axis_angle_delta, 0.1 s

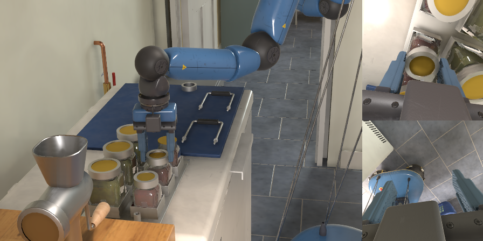R 506 -352 85, 0 0 -100, 0 -100 0, 94. L 217 668 97, 0 1 -100, 83 56 1, 53. Base. Camera -558 1521 677, 58 -71 -40, -79 -62 -5

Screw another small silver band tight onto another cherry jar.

right position: 0.0 0.0 0.0
left position: 0.0 -0.1 -0.3; rotation: -0.03 0.00 -1.00 27.0; gripper: 4.1
base: 0.0 0.0 0.0
